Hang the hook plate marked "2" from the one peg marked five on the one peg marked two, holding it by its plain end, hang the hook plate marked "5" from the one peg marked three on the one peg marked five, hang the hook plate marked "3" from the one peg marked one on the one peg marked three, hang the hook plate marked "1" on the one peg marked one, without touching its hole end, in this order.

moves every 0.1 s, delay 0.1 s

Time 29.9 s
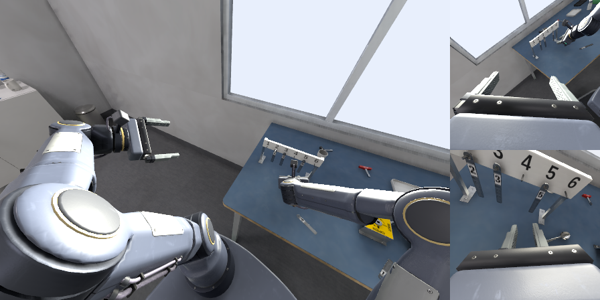C546 R584653350544562565589463476032e582558267 L458585343572546553535542416110e465537254

R524490471485486483500
R524490471485486483500
R523491471485486483500
R524492471485486484500
R524493471484485484500
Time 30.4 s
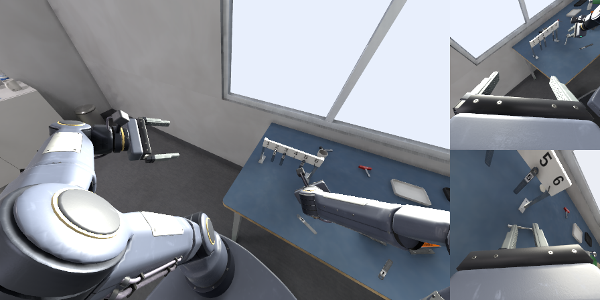C546 R596648335547564560575435511032e582549255 L458585343572546553535542416110e465538254

R524495470484485484500
R524496470484485484500
R525497470484485485500
R525498470484485485500
R525500470484484485500
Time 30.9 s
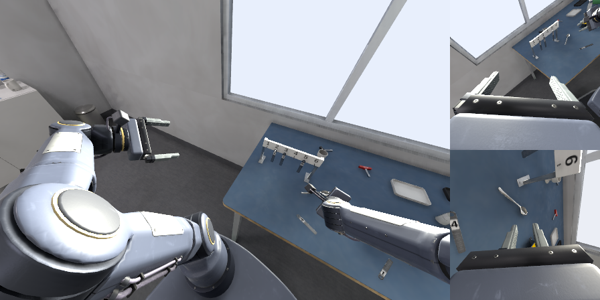C546 R609646320550567555547426548032e583544243 L458585343572546553535542416110e465538254

R524501470483484486500
R524502470483484486500
R524503471483484486500
R524505471483484486500
R524506470483484487500
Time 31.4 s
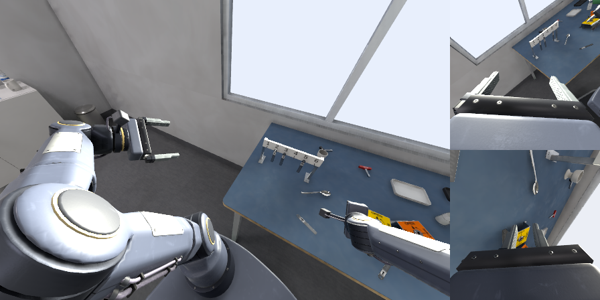C546 R622647305552570549510437577032e583541235 L458585343572546553535542416110e465538254

R524507470483484487500
R524507471483484487500
R524508471483484488500
R524508471483484488500
R524509470483484488500
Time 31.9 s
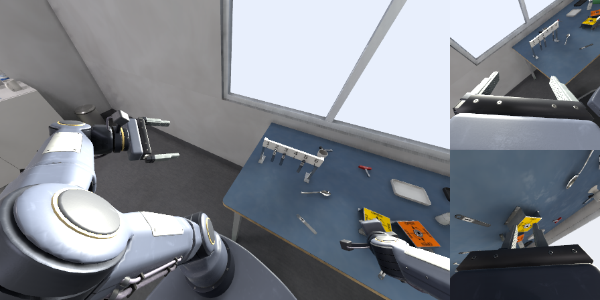C546 R636652289555572543470469590032e586541230 L458585343572546553535542416110e465538254

R525512469483484489500
R527515467483485490500
R527520468486488492500
R523524472491492494500
R515523481496495497500
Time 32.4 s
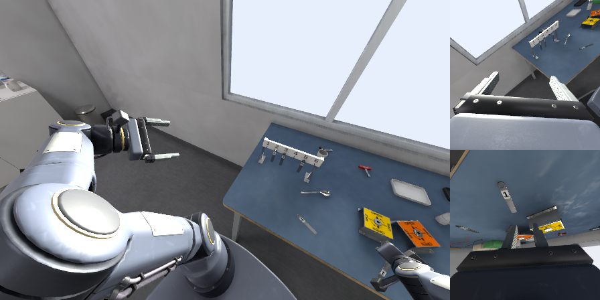C546 R648659275557573538447497585032e593544229 L458585343572546553535542416110e465538254

R506517492
R501509498500500500500
hold
hold
hold
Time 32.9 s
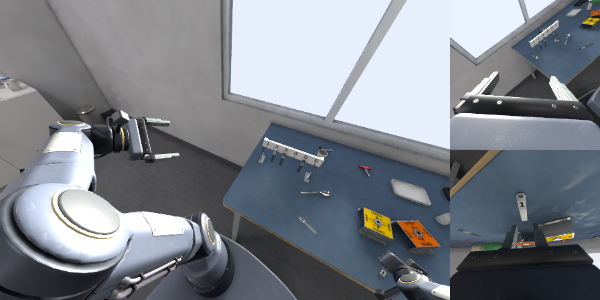C546 R650665271557573538445500583032e601549229 L458585343572546553535542416110e464538254

R500503499
R500506499
R500510500499500500500
R500510500
R500508500
R500506500
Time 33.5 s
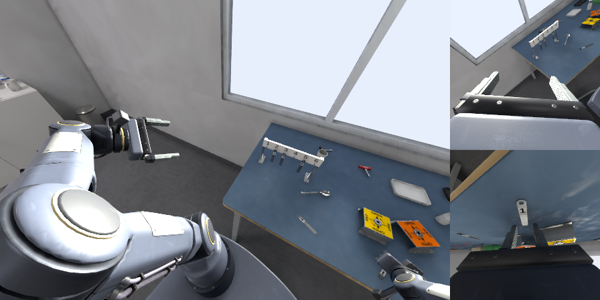C546 R651669271557573537445501583032e603551232 L458585343572546553535542416110e464538254

hold
hold
R499501499500500501476
hold
hold
